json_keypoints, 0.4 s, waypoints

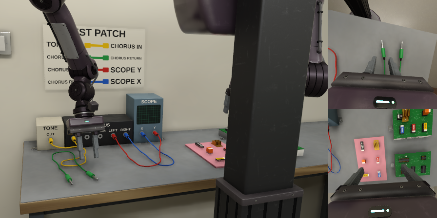R 371 -259 182, 24 0 -97, 0 -100 0, 110. L 333 317 62, -37 -5 -93, -12 99 0, 35. Base. Camera -706 473 440, 91 -36 -21, -36 -93 4
{"right": {"points": [341.8, -259.3, 298.0, 370.8, -193.8, 181.9, 371.2, -323.8, 181.4]}, "left": {"points": [376.9, 322.8, 173.5, 329.1, 344.6, 62.1, 336.0, 289.5, 62.2]}, "base": [0.0, 0.0, 0.000]}

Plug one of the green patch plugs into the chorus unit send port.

{"right": {"points": [341.8, -259.2, 298.0, 370.8, -193.7, 181.9, 371.2, -323.7, 181.4]}, "left": {"points": [355.8, 333.8, 126.7, 303.7, 345.0, 15.6, 321.8, 292.6, 15.7]}, "base": [0.1, 0.0, 0.000]}
